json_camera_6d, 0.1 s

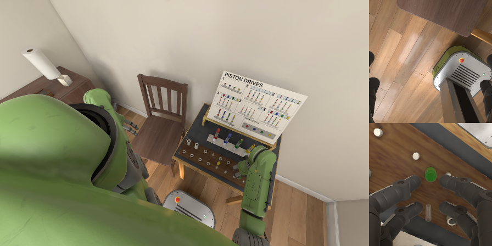R 311 277 751, -1 55 84, -99 8 -6, 20, tips 19 -18 147, 18 18 147, -18 18 146, -18 -18 147. L -338 46 735, 0 55 84, 100 -4 2, 126, tips 18 74 147, 18 -74 147, -18 -74 147, -18 74 147. Base. Camera 825, 0 -55 -84
{"right": {"position": [0.311, 0.277, 0.751], "rotation": [0.100, 0.831, -0.547, -0.995, 0.081, -0.059], "gripper": 0.020, "thumb": [0.019, -0.018, 0.147], "index": [0.018, 0.018, 0.147], "middle": [-0.018, 0.018, 0.146], "ring": [-0.018, -0.018, 0.147]}, "left": {"position": [-0.338, 0.046, 0.735], "rotation": [-0.044, -0.836, 0.547, 0.999, -0.038, 0.023], "gripper": 0.126, "thumb": [0.018, 0.074, 0.147], "index": [0.018, -0.074, 0.147], "middle": [-0.018, -0.074, 0.147], "ring": [-0.018, 0.074, 0.147]}, "base": [0.000, 0.000, 0.000]}

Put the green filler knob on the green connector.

{"right": {"position": [0.311, 0.278, 0.753], "rotation": [0.102, 0.832, -0.545, -0.995, 0.083, -0.059], "gripper": 0.021, "thumb": [0.019, -0.018, 0.147], "index": [0.018, 0.018, 0.146], "middle": [-0.018, 0.017, 0.147], "ring": [-0.018, -0.018, 0.147]}, "left": {"position": [-0.338, 0.046, 0.735], "rotation": [-0.044, -0.835, 0.548, 0.999, -0.038, 0.023], "gripper": 0.126, "thumb": [0.018, 0.074, 0.147], "index": [0.018, -0.074, 0.147], "middle": [-0.018, -0.074, 0.147], "ring": [-0.018, 0.074, 0.147]}, "base": [0.000, 0.000, 0.000]}
